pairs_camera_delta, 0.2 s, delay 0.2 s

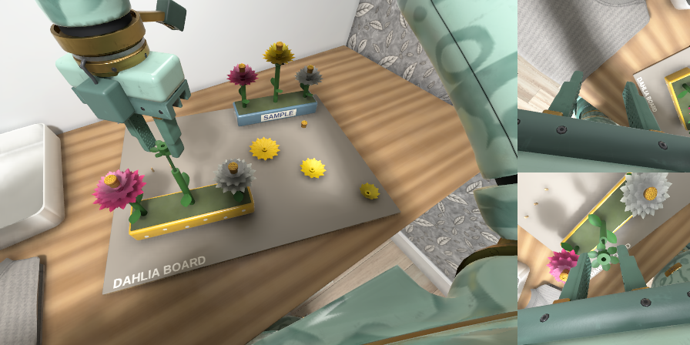R -138 -40 304, 0 59 81, 97 21 -15, 34. L -399 130 147, 0 59 81, 47 -71 52, 52. Base. Head -24 54. Camera 1226, 0 -59 -81

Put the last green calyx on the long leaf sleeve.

R: position x=+0 y=+17 z=+24 rotation rx=-0.3 ry=-0.1 rz=-0.2 grip=-3 | L: position x=+0 y=+0 z=+0 | base forward=+0 left=+0 turn_left=+0.0 | head pan=+0.2 tilt=-0.1
